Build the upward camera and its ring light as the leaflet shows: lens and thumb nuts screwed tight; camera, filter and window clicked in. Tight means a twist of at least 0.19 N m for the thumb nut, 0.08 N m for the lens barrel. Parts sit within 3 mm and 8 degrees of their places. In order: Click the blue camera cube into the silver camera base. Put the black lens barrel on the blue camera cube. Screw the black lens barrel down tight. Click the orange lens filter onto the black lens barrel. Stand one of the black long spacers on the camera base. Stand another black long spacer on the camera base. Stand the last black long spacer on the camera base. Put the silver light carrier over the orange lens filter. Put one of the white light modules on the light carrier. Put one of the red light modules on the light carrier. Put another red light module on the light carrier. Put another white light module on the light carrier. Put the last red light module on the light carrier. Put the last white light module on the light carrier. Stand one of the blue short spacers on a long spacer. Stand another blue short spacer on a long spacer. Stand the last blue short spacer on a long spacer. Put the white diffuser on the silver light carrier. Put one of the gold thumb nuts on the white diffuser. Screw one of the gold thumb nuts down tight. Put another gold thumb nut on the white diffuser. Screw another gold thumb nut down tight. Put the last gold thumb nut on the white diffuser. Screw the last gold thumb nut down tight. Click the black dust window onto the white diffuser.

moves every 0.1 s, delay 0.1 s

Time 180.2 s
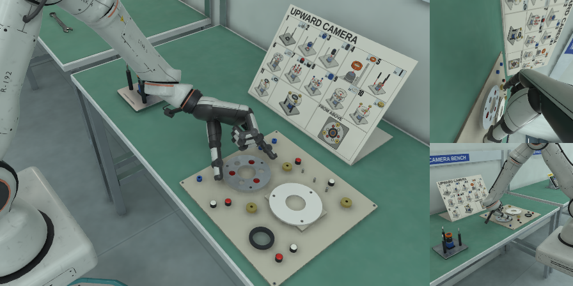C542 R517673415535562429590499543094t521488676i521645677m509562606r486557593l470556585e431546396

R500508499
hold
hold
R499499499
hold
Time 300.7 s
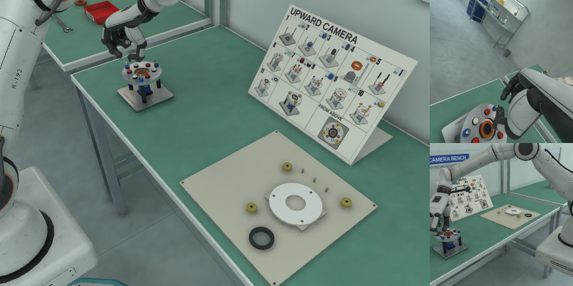C542 R429647509492600505410491543010t524544655i525588657m509563600r486557590l470555582e425554409

R500479499m500500503r500500503l500500502
R500489499m500500503r500500503
Ri500500499m500500503
hold
Rm500500502
R500497498t500497500i499503500l500500501
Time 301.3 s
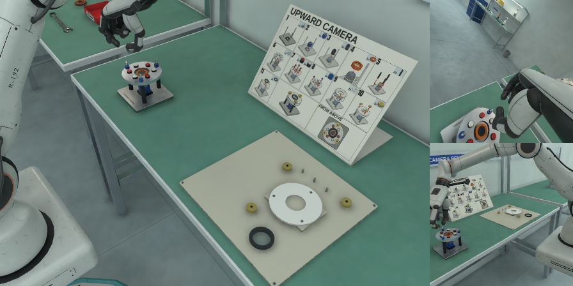C542 R429641509492600504410491543010t525544655i525589656m509562604r486557594l470555584e424553408

R503491495t499492500i499508500
R507486492500501500500t498487502i498513502
R513491485500506500500t496485511i497515512l501500500
R520499477499512500500t497486518i498512520
R528503469499515499500t502484517i499516516
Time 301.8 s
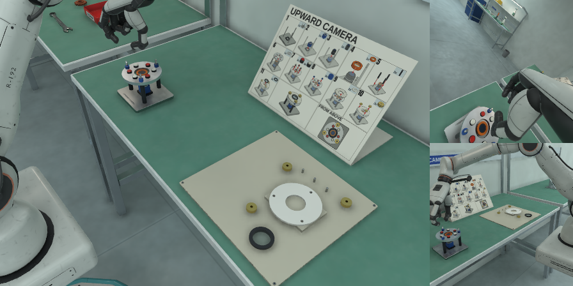C542 R433638505492600505413491548035t521528663i522606666m509562605r486557594l470555585e424548401

R533505464500517499500t502483510i500512507
R535506461500517499500t500484503i500517501
R536507460499518499500t501483500i500518500
R535507461499517499500t503482500i500518500
R536507460499517499500t499486500
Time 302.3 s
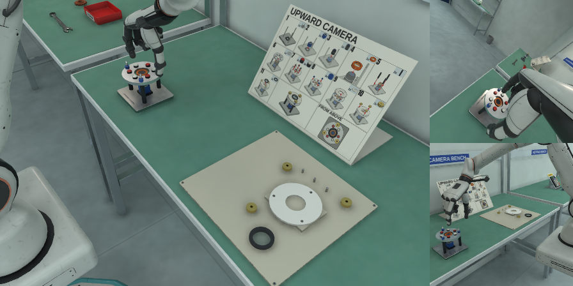C542 R452642485495600506433492574076t523500676i521634678m509562605r486557594l470555585e425538384

R536507461499517499500t497491500i500507500
R536507461499517499500
R536507461499517499500i500502500
R535507462499517499500i500501500
R535507462498517499500
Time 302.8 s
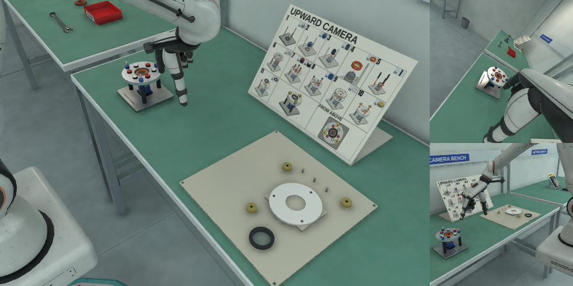C542 R472647464497600507462493592094t521488676i521645677m509562605r486557594l470555585e425533372

R535507461498517498500
R536507460498518498500
R536507461499518499500
R536507462499517499500
R537507462498517499500
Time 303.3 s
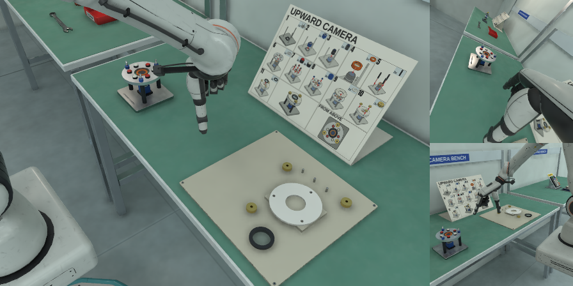C542 R491651443499600506495494600095t521488676i521645677m509562605r486557594l470555585e425532364

R536507462498517499500
R536508462498517499500
R535508462498517499500
R536507461498517499500
R537507461498518499500
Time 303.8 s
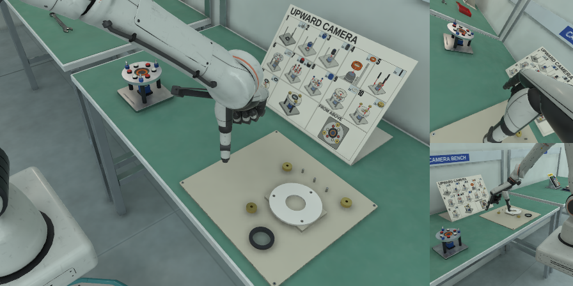C542 R511656422500600504528496596095t521488676i521645677m509562605r486557594l470555585e429532360

R537507463499518499500
R537508462499518499500
R535508462498517499500
R536507463498517499500
R535507464498517499500
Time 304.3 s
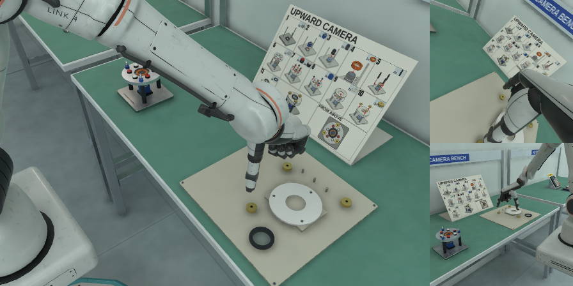C542 R531660400500600503559498581095t521488676i521645677m509562605r486557594l470555585e437535356

R530508469498515498500
R523509476499512498500
R515513486499507499500
R507515494
R502511499
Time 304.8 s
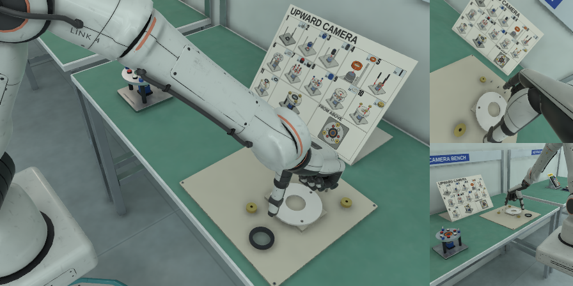C542 R544667387500600502575499566095t521488676i521645677m509562605r486557594l470555585e444539354

hold
hold
hold
hold
hold
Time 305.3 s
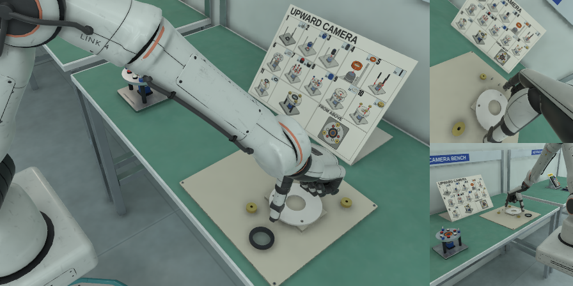C542 R545668387501600501575499567095t521488676i521645677m509562605r486557594l470555585e444539354

hold
R499499501
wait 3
R499507501
R499515501
R499517501
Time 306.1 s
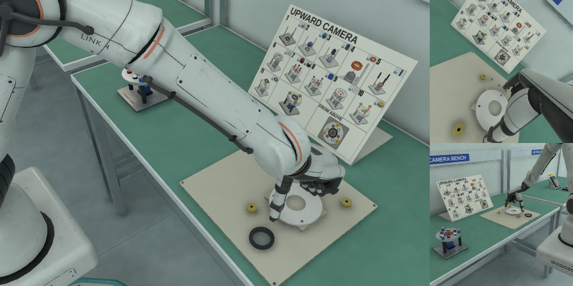C542 R545671388501600501575499567095t521488676i521645677m509562605r486557594l470555585e446541354

R499512500
R499506500
hold
hold
Rt500505501i500497501
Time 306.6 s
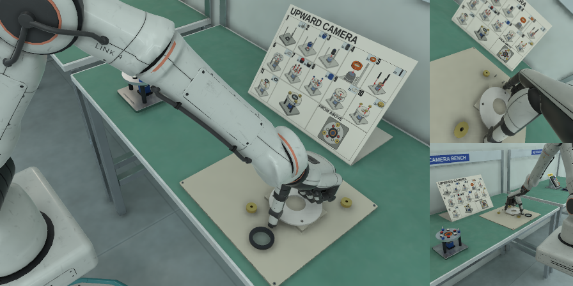C542 R545675388501600501575499567095t521488676i521645677m509562605r486557594l470555585e448542355

Rt500507501i500495501
hold
Rt500506500i500495500
Rt500505500i500496500
Rt500506500i500496500
Rt500507501i500495500
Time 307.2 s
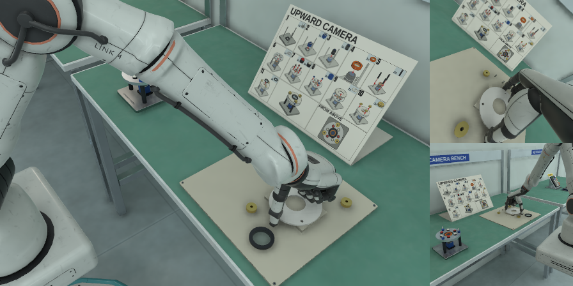C542 R544675388500600501575499567085t521494676i521637678m509562605r486557594l470555585e448542355

Rt500508501i500495500
Rt500507501i500497501r500500499
Rt500512502i500493502m500500496r500500496l500501497
Rt501516502i501487502m500499495l501500496
Rt501516502m500500495r500500496l501501496
Rm500500495r500500496l501501496
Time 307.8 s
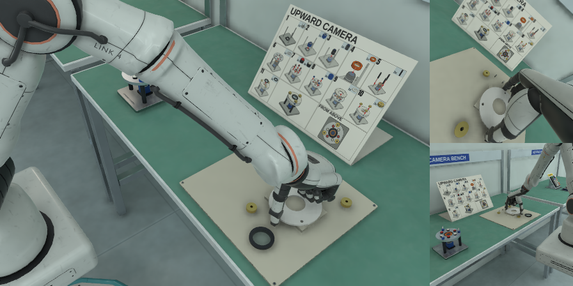C542 R544675388500600501575499567082t521496676i521636678m509562601r486557590l470556581e448542355

Rm500500496r500500496
Rm500500496r500501496l500501497
Ri500488502m500500496r499501496l500501497
Rm500500496r499501496l500501497
R499499500m500500496r499501496l500501497
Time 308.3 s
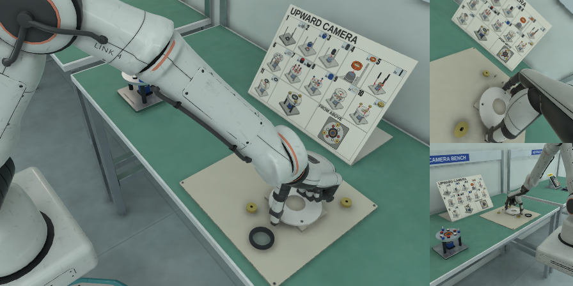C542 R545675388501600501575499567082t521496676i521636678m509562594r486558584l470558576e448542355

R499495500
R499489501m500501497r500502498l500501498
R495482505
R489479511
R481482520m500501500r499502499
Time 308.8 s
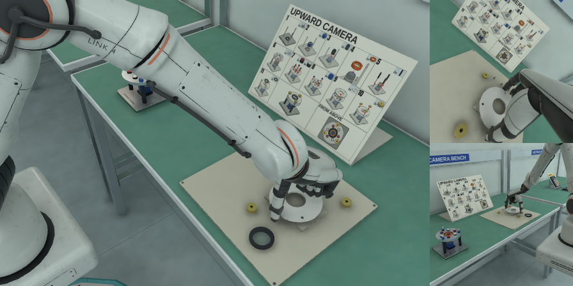C542 R543670389501600501575499567082t521496677i521636678m509563589r486560580l469559573e443539355

R474488527
R468490534500500500500
R465490538
R464489539
R464489539
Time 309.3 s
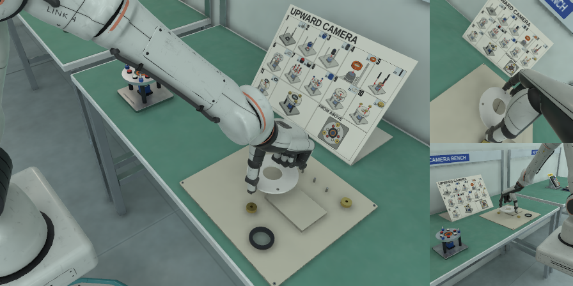C542 R528664407502600501575498566082t521496677i521636678m509564589r485561580l469560572e429532360

R465489539
R466490537
R467491535
R469491533
R471491531
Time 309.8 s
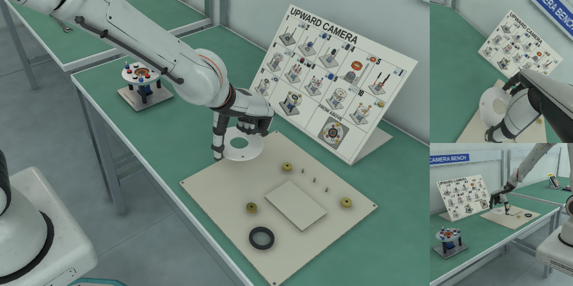C542 R509659427502600500575498566082t521496677i521636678m509564589r485561580l469560572e418529362

R475491528
R477492525
R476492525
R476492525
R477492525
